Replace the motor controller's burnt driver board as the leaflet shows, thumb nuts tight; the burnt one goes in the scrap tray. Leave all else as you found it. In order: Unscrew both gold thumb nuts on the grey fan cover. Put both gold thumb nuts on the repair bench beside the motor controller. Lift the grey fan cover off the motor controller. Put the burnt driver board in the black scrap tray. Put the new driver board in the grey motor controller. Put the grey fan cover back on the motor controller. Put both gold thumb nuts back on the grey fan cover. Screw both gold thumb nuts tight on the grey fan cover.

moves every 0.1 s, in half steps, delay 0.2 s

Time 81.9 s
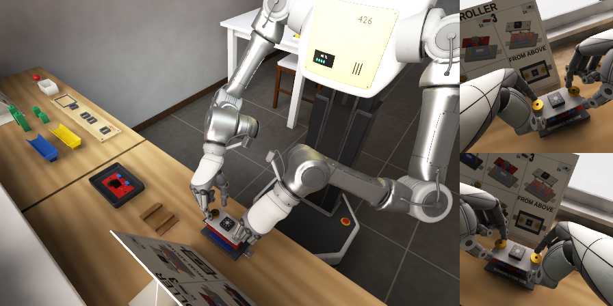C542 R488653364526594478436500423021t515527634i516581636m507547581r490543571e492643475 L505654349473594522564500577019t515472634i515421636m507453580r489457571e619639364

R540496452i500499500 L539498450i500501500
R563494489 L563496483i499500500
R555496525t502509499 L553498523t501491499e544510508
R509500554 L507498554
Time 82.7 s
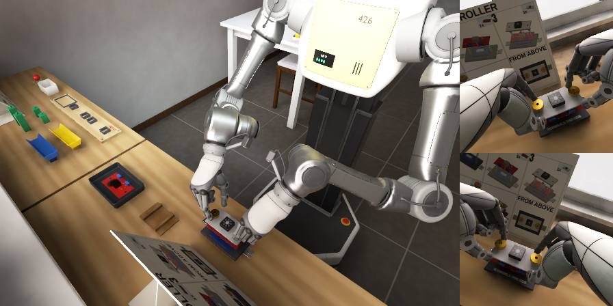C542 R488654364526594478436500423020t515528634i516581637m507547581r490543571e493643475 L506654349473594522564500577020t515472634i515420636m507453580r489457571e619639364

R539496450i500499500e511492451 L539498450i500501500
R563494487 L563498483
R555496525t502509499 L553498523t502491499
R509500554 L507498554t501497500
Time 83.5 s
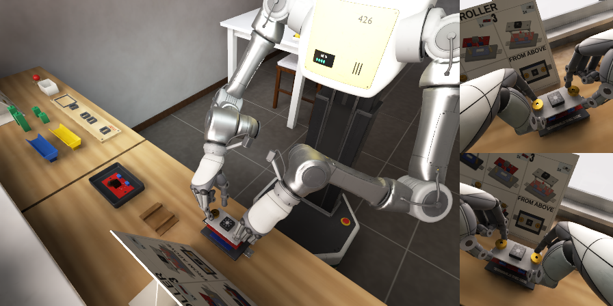C542 R488654364526594478436500423021t515528634i516583637m507547581r490543571e493643476 L506654349473594522564500577020t515472634i515418636m507453580r489457571e619639364

Ri500497499 Li500502500
Ri500500501 Li500499500
hold
R489498487 L489498487i499499500
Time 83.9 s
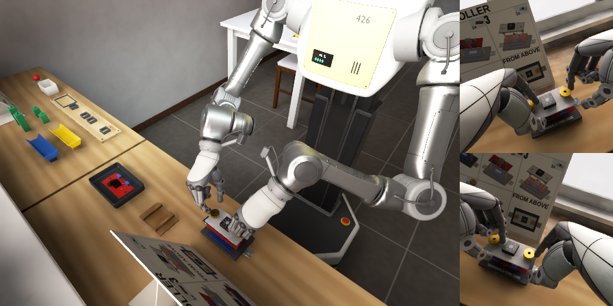C542 R487654367526594478435500424017t515527634i516574635m507547581r490543571e491643478 L504654351474594522564500577017t515473634i517426635m507453580r489457571e617639364

R472498463 L472498465
R481498447 L481498449
R517498445 L517498445
R551498471 L550498469
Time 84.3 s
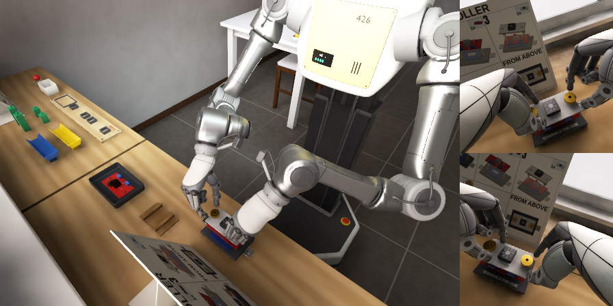C542 R483654362526594478436500424018t515527634i516574636m507547581r490543571e490641475 L501654347474594522564500577018t515473634i516425635m507453580r489457571e615638363

R563498511t502510499 L562498507t502490499
R534498544t502509499 L534500542t501492499
R485498559500500500500t500502500e485506551 L483498559t500498500
R448498535 L448498539
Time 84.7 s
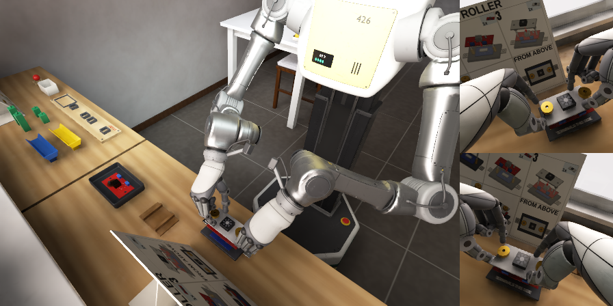C542 R492654359526594478436500423018t515527634i516574636m507547581r490543571e494642470 L510654343474594522564500577018t515473634i516425635m507453580r489457571e621637361

R434502493i499493498 L438500495t500501500i502506499
R468500462t500499500i500492498 L468498462i502507499
R519496447i500498499 L519496445i500502500e519482471
R556496469i500501500 L558496467e551494481
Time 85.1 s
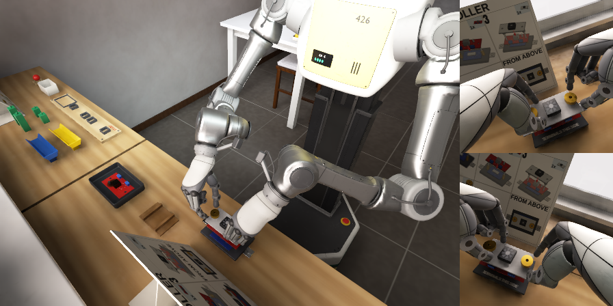C542 R483654362527594478436500423017t515528634i516574635m507547581r490543571e490641475 L500654347474594522564500577017t515472634i517425635m507453580r489457571e615638364

R570496506t501507499 L572498500t501492499
R536500542t501507499 L536500542t501493499
R479500563t500502500 L479498565t500498500
R440500541 L440498543
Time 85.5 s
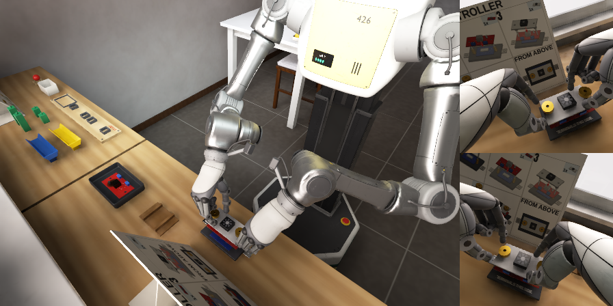C542 R493654359526594479436500423018t515526634i517574635m507547581r490543571e493641470 L510654343473594522564500577018t515473634i516426636m507453580r489457571e622637361

R426502496t500499500i499493499 L428500500t500501500
R464498456i499491499 L464500456t500501500i502508499
R523496437i499498500 L525496437i500502499
R564496463e522502461 L564496461
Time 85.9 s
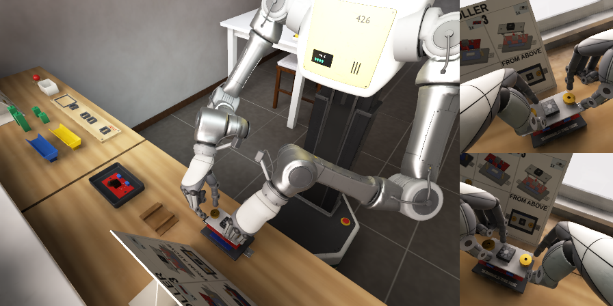C542 R482654362527594478436500423018t515527634i517575635m507547581r490543571e490641476 L500654347474594522564500577017t515473634i516425636m507453580r489457571e614638364

R577496508t501509500 L576496500t502491499i500499500e562508499
R536498546t501509500 L536500546t502492499e527514515
R477500565t500502500 L478498567t501498500
R440500541 L438498543
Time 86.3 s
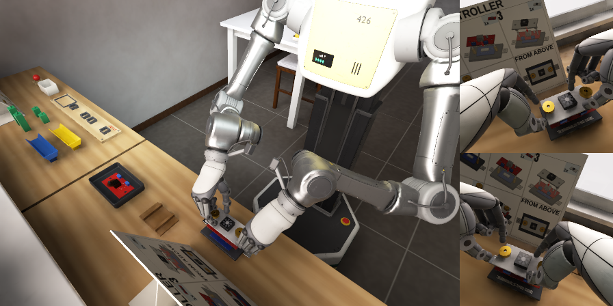C542 R493654358526594479436500423018t515527634i516574635m507547581r490543571e493641470 L511654343473594522564500577018t515474634i517426635m507453580r489457571e622637361

R426502496 L428500498i501506500
R464498458i500491499 L466500458t500501500i501507499
R525496437i500498500 L525498437i500502500
R564496461 L564496461
